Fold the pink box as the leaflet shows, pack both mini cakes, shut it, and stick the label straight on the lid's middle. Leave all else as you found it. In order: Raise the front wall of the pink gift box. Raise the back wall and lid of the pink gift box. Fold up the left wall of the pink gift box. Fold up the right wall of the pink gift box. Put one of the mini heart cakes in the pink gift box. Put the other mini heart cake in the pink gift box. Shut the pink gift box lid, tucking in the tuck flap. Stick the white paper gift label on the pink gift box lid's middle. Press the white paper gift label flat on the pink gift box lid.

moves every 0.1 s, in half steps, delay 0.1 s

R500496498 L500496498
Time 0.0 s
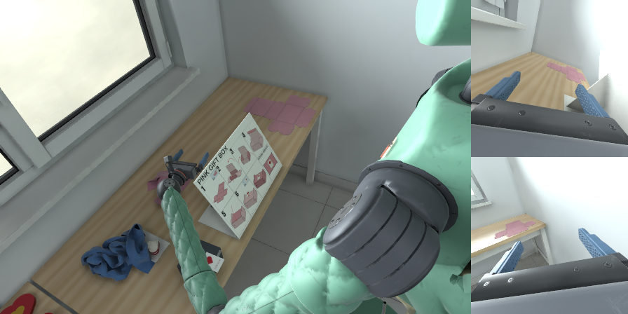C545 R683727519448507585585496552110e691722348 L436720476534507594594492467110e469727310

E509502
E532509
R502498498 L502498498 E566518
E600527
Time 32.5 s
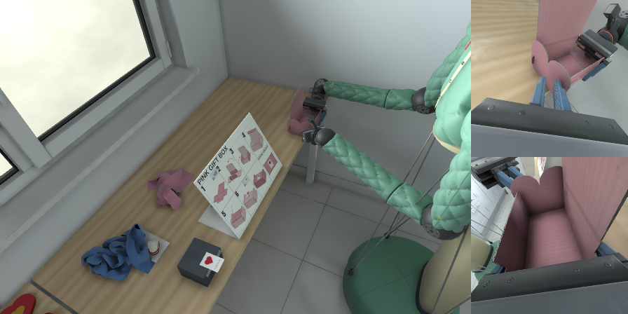C545 R568762561454544423414500551110e688713523 L560750531477550584596500527016e641722379

R506490505505500497500 L495486479
R513482515513500494500 L495476472496504501500
R517472525518500490500 L498468475491510501500
R521466531524500486500 L502462484487516502500
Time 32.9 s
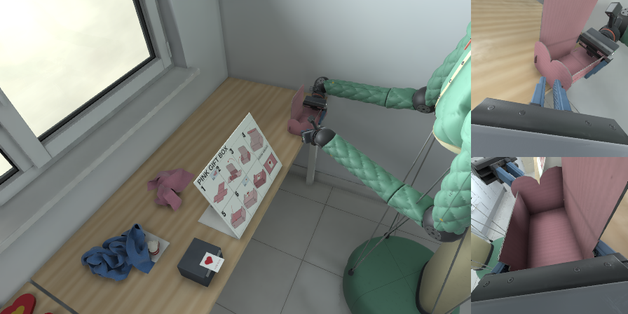C545 R570761563455548425414500551110e690713524 L559748528477551583597501526016e641722376

R522464533529500483500e525482536 L503466491482518502500e445504501
R522464536531500481500e523480538 L505464494479520502500
R522464536531500481500e521480539 L508464497481520501500
R521464531531500481500e521480539 L509466496481522501500
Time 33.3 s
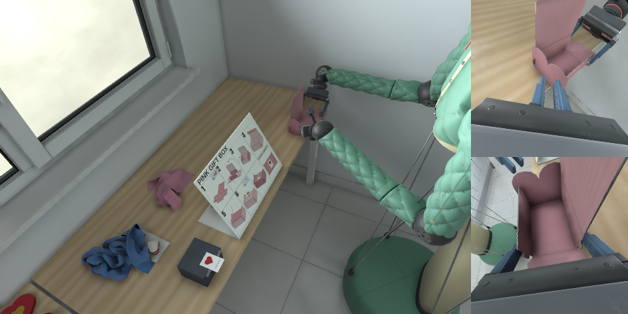C545 R574754570462566436414500551110e697709531 L559741526486560579599505514016e632723375

R522464529528504484500e520480533 L508464497482522502500
R519468521520512487500e518488516 L510468500482522502500
R517476510509522492500 L512480507481520504500
R516484502501530497500 L515492514479520502500
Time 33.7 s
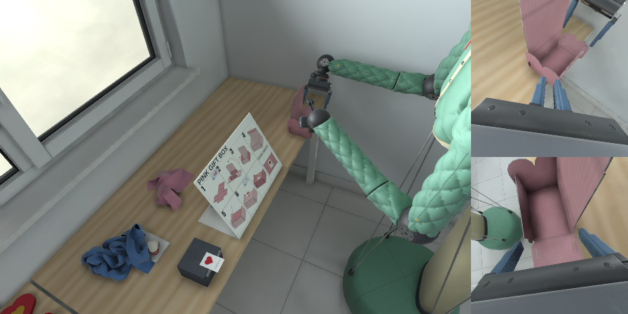C545 R578748576468581451416500554110e703706536 L561735526496569572600507498016e621723377

R516486499497534499500 L519500524481520501500
R515488497494536499500e519518460 L520504525481522501500
R515488497494538499500e516520455 L521506527481522504500
R514488495494536499500e515518454 L520506525481520504500
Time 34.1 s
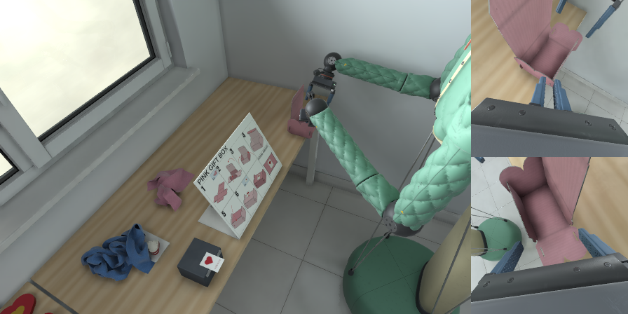C545 R581745577459581458431503572110e708708530 L565735531505579561598507483016e611722385

R515486497494538499500 L522504526481520501500
R515486497496536501500 L521504524481520501500
R516486499496536501500 L520504525482520502500
R517488496494536499500e508518451 L520504525481522504500
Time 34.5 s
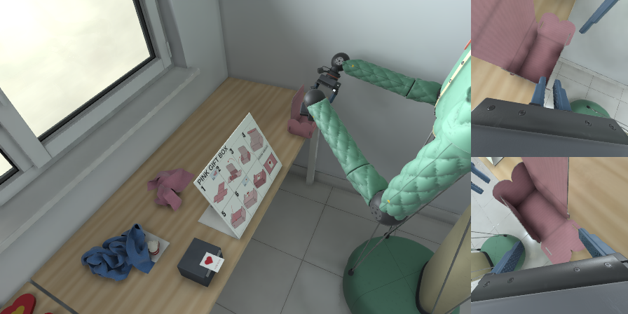C545 R584743577450580467452506588110e713712520 L569737536511586549595506468016e604719394

R516486499494538499500e502518450 L519504524479522502500
R516488499494536499500e502516450 L516506523482518502500
R516488499496536501500e502514453 L516512520487514502500
R515490497496532501500e500512457 L513516515491512501500
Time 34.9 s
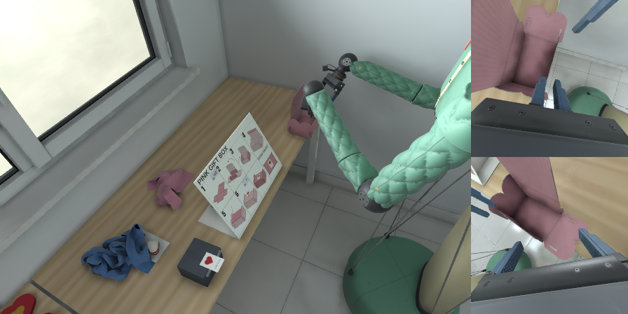C545 R587741577443579478476510597110e715715510 L572738542516592535589502454016e597716404

R511490498497522499500e495508472 L508514509496506501500
R506492498499512498500 L505512504
R503496498500506500500 L503506501
R501496497500504500500 L502500499500500500500
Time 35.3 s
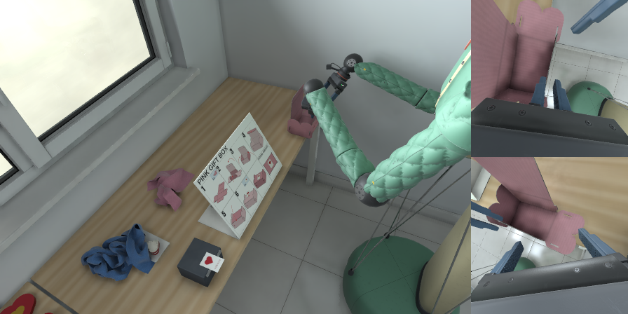C545 R590740577440579486493513599110e716717502 L574742545517594530586501450016e596714408

hold
R501496497 L501498497
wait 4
R501498497
hold
hold
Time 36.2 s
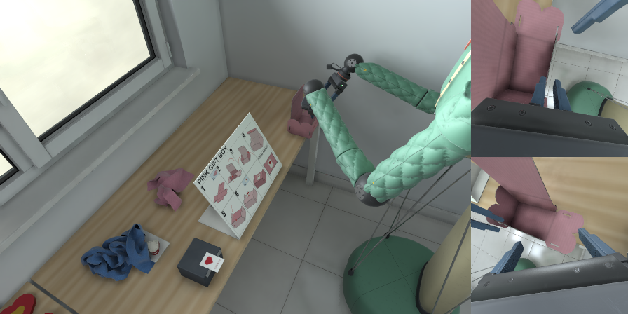C545 R590740577440579487495513599110e716717501 L574743545517594530586500450016e596714408

R501498497501500502460
R505506494502502506460 L503500501
R510520490505504511460 L502506503
R520538487506508520500 L503514505
R530550484508512526500e525508415 L503518508500502500500e492494513
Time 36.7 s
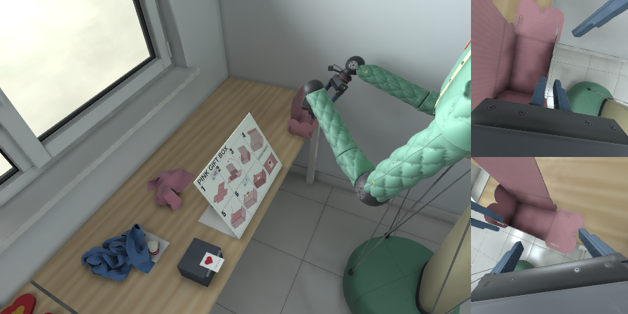C545 R591742576437577489496511599110e718718498 L575744545517594530586500450016e596714408

R537558487510514532460e524508404 L506520508
R540560495513516533460e521504410 L503520508
R543562502511514531460e518500430 L504520507
R541564506511512527480e510500447 L503518505
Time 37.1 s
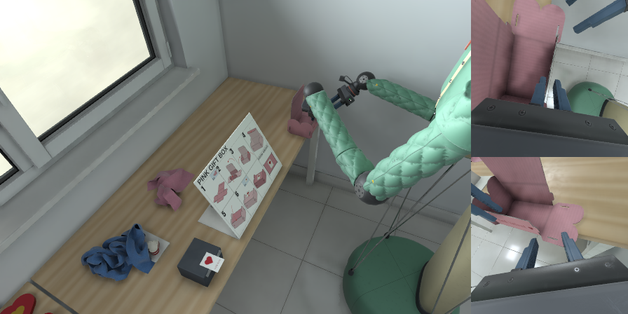C545 R597754574422562500503504600036e724719480 L575748547517594529586500449016e596714409

R527568508506510520500e494502470 L503518505e490496507
R507566507503506512500e482506491 L502516503e482494505
R483552511e466508511 L502514503e485494506
R468534517 L504514502
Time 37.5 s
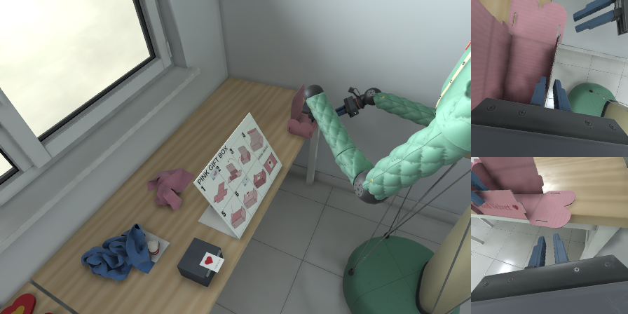C545 R603768576414550508509501600016e724719472 L576752549517594529586500449016e594713410

R467514515 L504508502
R475502512 L503506501
R486496505
R494496502
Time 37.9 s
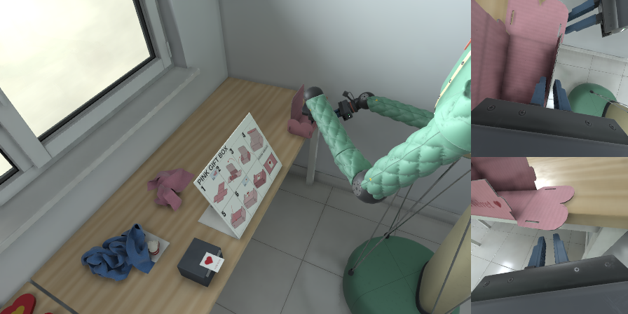C545 R597773579414550508510500600016e718720476 L576755550517594529586500449016e594713410

R497496499
L501498497
hold
R501498497
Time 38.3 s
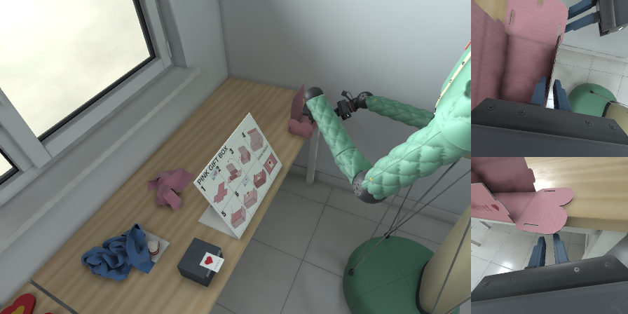C545 R596773580414550508510500600016e718720476 L577755550517594529586500449016e594713410

L501496497500500500484
hold
hold
hold
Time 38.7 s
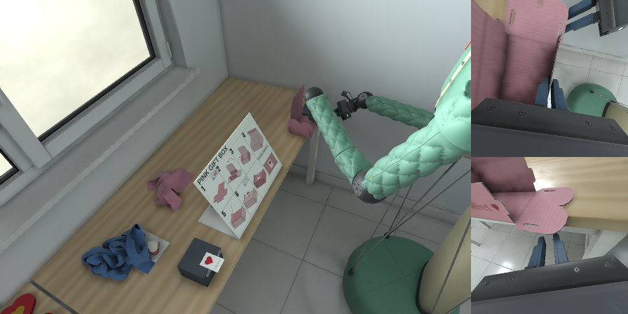C545 R596773580414550508510500600016e718720476 L577755550517594529586500449002e594713410

R499494498
R494486502
R488476503
R485458503e487502506
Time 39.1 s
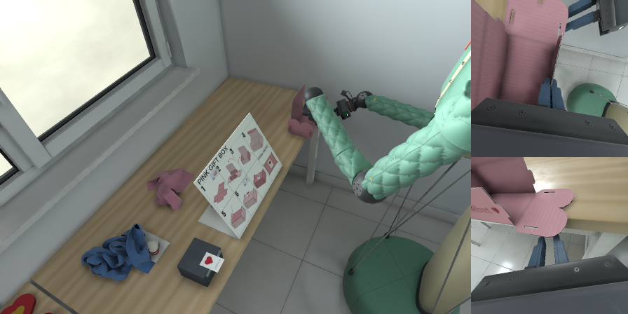C545 R595771580414550508510500600016e717720477 L577755549517594529586500449001e594713410

R486444500503502501500 L497496499
R479436502 L491496504
R468438503500500500500 L481498508
R451442507 L471498515
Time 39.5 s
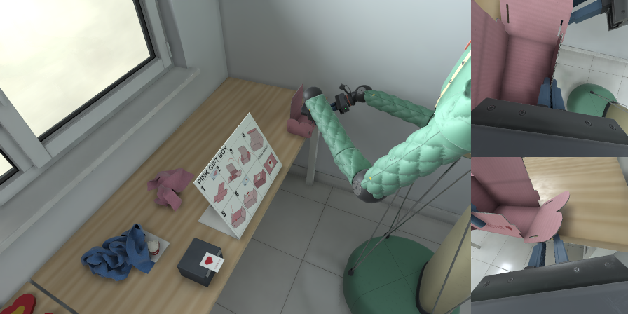C545 R591761581414550509510499599016e716721477 L575755550517594530586500449001e594713411

R442454508e452508525 L463498520
R438462506e445508523 L460498523
R442472503e450506519 L464498518
R453478495e460504513 L475498512
